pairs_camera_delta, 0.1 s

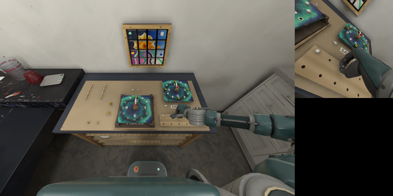R 212 120 674, -1 59 80, -1 -80 59, 3, tips 16 38 124, 24 54 125, 7 57 125, -10 40 61, -21 40 56. Base. Head 0 54. Camera 1454, 0 -59 -81

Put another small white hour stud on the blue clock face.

position x=+0 y=-6 z=-8 grip=-3 thumb thumb_x=+1 thumb_y=+15 thumb_z=-6 index index_x=-2 index_y=-8 index_z=-3 middle middle_x=-1 middle_y=-10 middle_z=-5 ring ring_x=+0 ring_y=+0 ring_z=-3 little little_x=+0 little_y=+0 little_z=-1 | base forward=+0 left=+0 turn_left=+0.0
